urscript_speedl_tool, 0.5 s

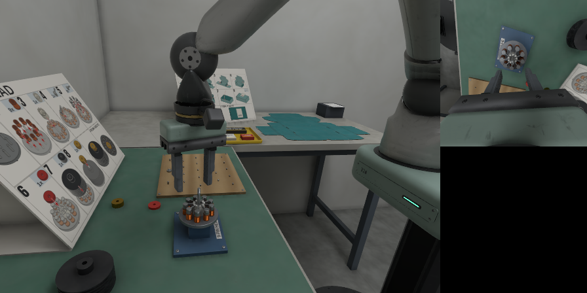R -42 230 417, 0 100 0, -87 0 -50, 50. Base. Camera 1133, 1 35 94, 100 -4 0

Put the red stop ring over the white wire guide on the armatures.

speedl(in_tool([0.003, 0.016, -0.031, 0.00, 0.00, -0.63]), a=5)
rq_move(139)
set_base([0.000, 0.000, 0.000])
